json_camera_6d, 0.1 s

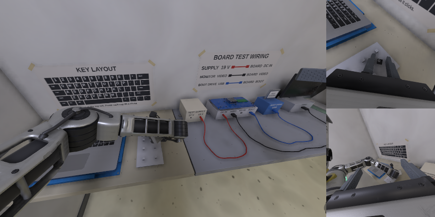R 220 -34 141, -87 -22 44, 50 -40 77, 110. L -67 119 546, -59 22 78, 66 -43 62, 30. Base. Camera 435, 0 -82 -57
{"right": {"position": [0.220, -0.034, 0.141], "rotation": [-0.004, -0.889, -0.458, 0.497, -0.400, 0.770], "gripper": 0.110}, "left": {"position": [-0.067, 0.119, 0.546], "rotation": [-0.469, -0.877, -0.107, 0.658, -0.428, 0.620], "gripper": 0.030}, "base": [0.000, 0.000, 0.000]}

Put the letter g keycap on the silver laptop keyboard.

{"right": {"position": [0.220, -0.034, 0.141], "rotation": [-0.004, -0.889, -0.459, 0.497, -0.400, 0.770], "gripper": 0.110}, "left": {"position": [-0.066, 0.121, 0.547], "rotation": [-0.470, -0.877, -0.106, 0.660, -0.428, 0.618], "gripper": 0.030}, "base": [0.000, 0.000, 0.000]}
